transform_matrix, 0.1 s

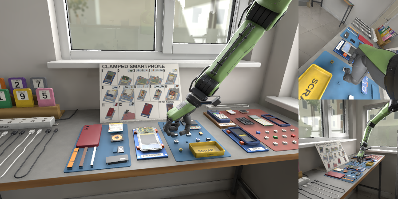R 176 -459 34, 0 0 -100, 100 0 0, 8, tips 17 30 107, 18 64 108, 6 43 74, -10 40 66. Base. Camera 383 94 375, -16 -93 -32, -99 17 2
matrix: 0.000 1.000 0.003 0.176 1.000 0.000 0.000 -0.459 0.000 0.003 -1.000 0.034; gripper: 0.008; thumb: 0.017 0.030 0.107; index: 0.018 0.064 0.108; middle: 0.006 0.043 0.074; ring: -0.010 0.040 0.066
base: 0.000 0.000 0.000

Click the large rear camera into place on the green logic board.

matrix: -0.001 1.000 0.003 0.177 1.000 0.001 0.002 -0.460 0.002 0.003 -1.000 0.006; thumb: 0.017 0.030 0.106; index: 0.018 0.063 0.107; middle: 0.006 0.044 0.073
